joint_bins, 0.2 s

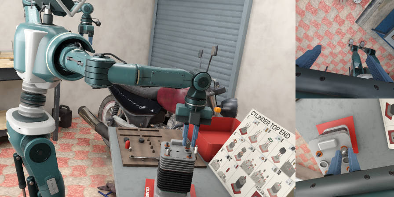R joints 74 101 -76 80 -87 89 106, 290 -659 206, 0 0 -100, 80 -60 0, 17. L joints -9 120 26 112 123 -92 32, 356 348 371, 0 0 -100, 0 -100 0, 110. Torso joints 486. Base. Camera -396 -1345 592, 57 78 -26, 82 -56 12

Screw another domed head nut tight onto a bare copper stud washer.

124 126 131 125 129 127 43 63 128 129 128 128 128 128 128 255 128 128 128 128
